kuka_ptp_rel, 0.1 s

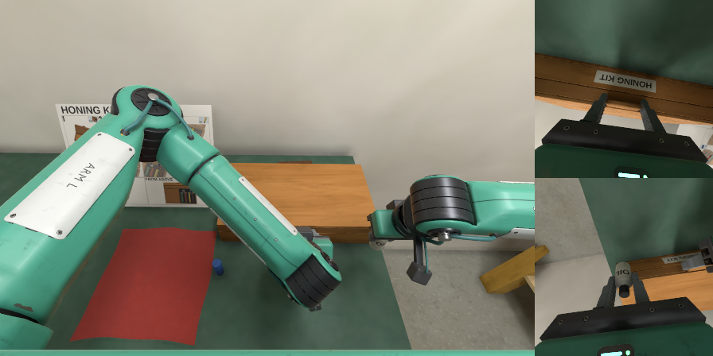R joints 89 66 -105 144 -120 79 -97, 402 -255 934, 28 -1 -96, 1 100 0, 28. L joints 89 -5 -121 119 -144 97 -46, 435 -79 882, 74 -2 -67, 2 100 -1, 60. Torso joints 647. Base. Head 0 48. Camera 132 -3 1435, 66 0 -75, 0 -100 0

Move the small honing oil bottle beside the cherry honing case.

R: PTP_REL {A1 -2.67, A2 -0.29, A3 -1.39, A4 -0.57, A5 -3.87, A6 -1.16, A7 0.95}
R: GRIP(23.5)
L: GRIP(54.7)
